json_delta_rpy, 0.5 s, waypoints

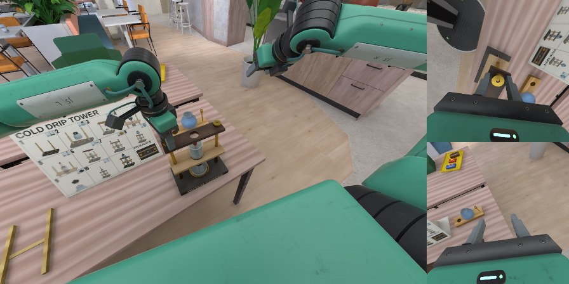R 539 -331 1147, 70 -4 -71, -6 -100 0, 60. L 440 15 1027, 0 1 -100, 92 40 0, 37. Base. Camera 128 -27 1361, 61 -21 -77, -33 -94 0

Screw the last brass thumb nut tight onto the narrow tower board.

{"right": {"position": {"x": -0.4, "y": -0.5, "z": 0.6}}, "left": {"position": {"x": 0.8, "y": 0.2, "z": 0.8}, "rotation": {"roll": -0.3, "pitch": -0.1, "yaw": 61.5}}, "base": {"forward": -0.2, "left": -0.4, "turn_left": 0.0}}
